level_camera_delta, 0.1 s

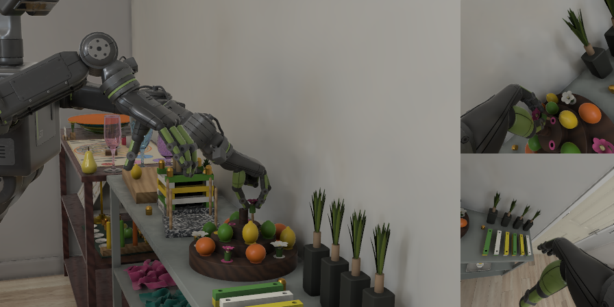R -123 262 1204, 0 100 0, 97 0 -24, 96, tips 15 -12 123, 21 106 124, 4 106 125, -13 107 122, -28 104 102. L 54 428 1571, 10 98 19, -96 15 -25, 11, tips 15 -33 124, 24 -57 125, 6 -60 125, -10 -43 56, -22 -42 51. Base. Camera 580, 0 19 98, 100 -1 0

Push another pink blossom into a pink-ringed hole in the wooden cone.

R500500500500500500500 L500506500500500500489t500491498i499502499m500506497r500500500l501501501 B500500500
